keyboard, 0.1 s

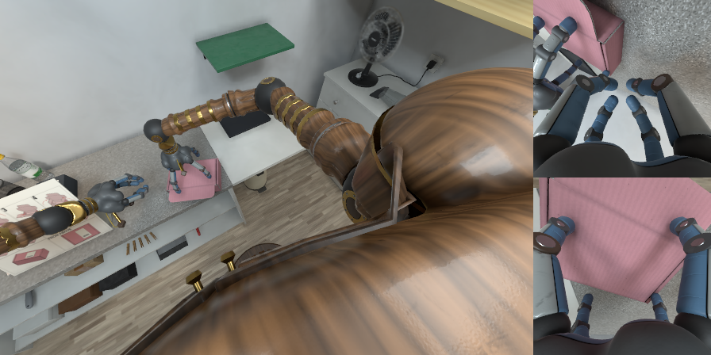R -381 757 436, 0 100 -1, -97 0 23, 191, tips 0 -106 179, 106 1 179, 1 104 179, -106 0 179. L -556 709 335, 28 65 71, -24 76 -60, 28, tips 0 24 179, 24 0 179, 0 -24 179, -24 0 179. Base. Camera 849, 0 88 47, 100 0 0

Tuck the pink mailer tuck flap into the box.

R> a2 q3 x15
